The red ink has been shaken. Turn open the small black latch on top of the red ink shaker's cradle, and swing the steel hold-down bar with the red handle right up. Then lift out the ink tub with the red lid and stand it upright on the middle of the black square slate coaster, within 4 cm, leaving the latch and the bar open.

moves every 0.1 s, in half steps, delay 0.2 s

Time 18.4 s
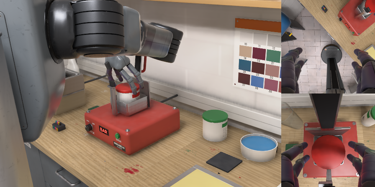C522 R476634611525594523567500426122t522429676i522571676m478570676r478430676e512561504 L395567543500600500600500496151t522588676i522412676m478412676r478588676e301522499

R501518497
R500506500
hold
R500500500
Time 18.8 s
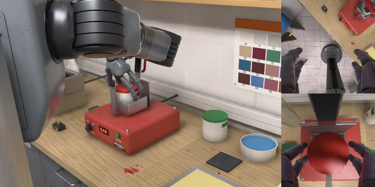C522 R475640611525594523568500426122t522429676i522571676m478570676r478430676e510564503 L395567543500600500600500496151t522588676i522412676m478412676r478588676e301522499

hold
Rt500503500i500497500m500497500r500504500
Rt500505500i500496500m500495500r500505500
Ri500495500m500495500r500505500
Rt500503500i500495500m500495500r500505500
Ri500495500m500495500r500506500
Rt500502500i500495500m500495500r500506500
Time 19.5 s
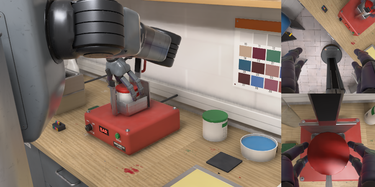C522 R475640611525594523568500426114t522434676i522567676m478566676r478434676e510564503 L395567543500600500600500496151t522588676i522412676m478412676r478588676e301522499

Rt500503500i500495500m500495500r500506500
Rt500504500i500495500m500495500r500506500
Rt500504500i500495500m500495500r500506500
Rt500504500i500495500m500495500r500505500
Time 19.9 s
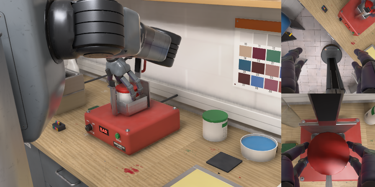C522 R475640611525594523568500426106t522436676i522561676m478561676r478441676e510564503 L395567543500600500600500496151t522588676i522412676m478412676r478588676e301522499

Rt500504500i500495500m500495500r500501500
Rt500504500i500499500m500500501
Rt500499500i500501500
Rt500504500i500493500m500492500r500509500
